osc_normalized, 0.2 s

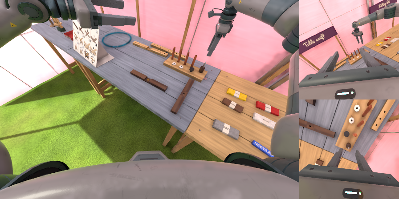R 755 -424 191, 0 0 -100, 92 -38 0, 54. L 606 64 445, 51 -82 -25, -86 -45 -25, 88. Base. Camera 127 -2 582, 56 -2 -83, -4 -100 0

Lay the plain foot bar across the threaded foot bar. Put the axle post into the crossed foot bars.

[-0.013, -0.007, -0.043, -0.001, 0.001, 0.186, 0.16, -0.059, -0.180, -0.209, 0.059, 0.075, 0.085, 0.17, 0.000, 0.000, 0.000]
